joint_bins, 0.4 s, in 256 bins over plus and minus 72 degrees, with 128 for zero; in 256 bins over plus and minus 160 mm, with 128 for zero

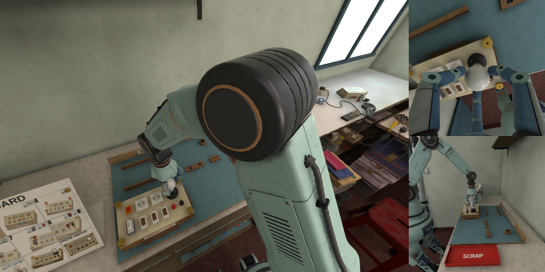R joints -25 21 109 -6 42 165, 402 194 150, 0 0 -100, -72 -70 0, 48, tips 0 -32 146, 28 15 146, -27 16 146. Torso joints 260. Base. Camera 50 180 732, 67 -26 -70, -36 -93 0

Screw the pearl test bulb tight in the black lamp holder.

128 128 128 128 128 60 94 128 128 128 128 128 128 128 128 128 128 128 128 128
